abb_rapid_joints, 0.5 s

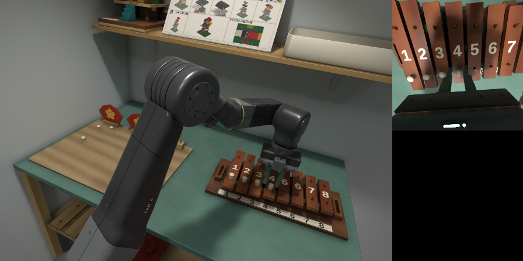R joints 25 39 64 1 77 -28, 553 -293 99, 1 0 -100, 5 -100 0, 26. Torso joints 264. Base. Camera -80 -255 606, 80 30 -51, 40 -91 9
MoveAbsJ [24.9,39.0,63.8,0.6,77.0,-27.8], vmax, fine, tool0;
g_MoveTo 26.1;
Set_torso [264.0];
Set_base [0.0,0.0,0.0];

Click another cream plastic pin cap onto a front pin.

MoveAbsJ [16.3,32.5,68.7,1.4,75.9,-18.8], vmax, fine, tool0;
